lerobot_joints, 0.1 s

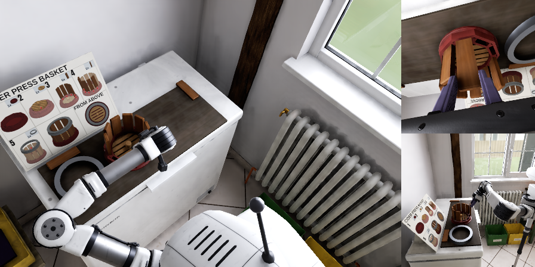R joints -47 109 71 128 97 91 88, 684 -119 169, 54 4 -84, -14 99 -5, 37. Torso joints 569. Base. Camera 109 158 1167, 42 -40 -82, -57 -82 11
{"j1.pos": -47.5, "j2.pos": 108.7, "j3.pos": 71.4, "j4.pos": 127.6, "j5.pos": 96.8, "j6.pos": 90.8, "j7.pos": 88.0, "grip.pos": 34, "t1.pos": 569.1, "forward.pos": 0.0, "left.pos": 0.0, "turn_left.pos": 0.0}

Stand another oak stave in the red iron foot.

{"j1.pos": -47.6, "j2.pos": 108.2, "j3.pos": 72.2, "j4.pos": 126.6, "j5.pos": 97.7, "j6.pos": 89.9, "j7.pos": 89.2, "grip.pos": 24, "t1.pos": 569.1, "forward.pos": 0.0, "left.pos": -0.1, "turn_left.pos": 0.0}
